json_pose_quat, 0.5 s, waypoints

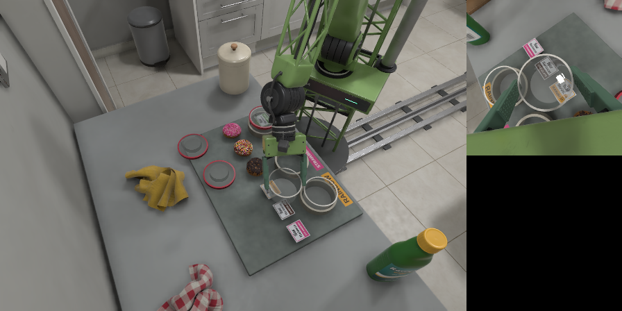R 776 112 100, 50 41 -76, 63 -78 0, 94. Camera 1205 221 834, -48 -32 -82, -55 84 0
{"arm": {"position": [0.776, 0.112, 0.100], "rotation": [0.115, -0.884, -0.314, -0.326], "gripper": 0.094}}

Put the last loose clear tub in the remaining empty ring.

{"arm": {"position": [0.665, 0.085, 0.100], "rotation": [0.116, -0.886, -0.310, -0.325], "gripper": 0.093}}
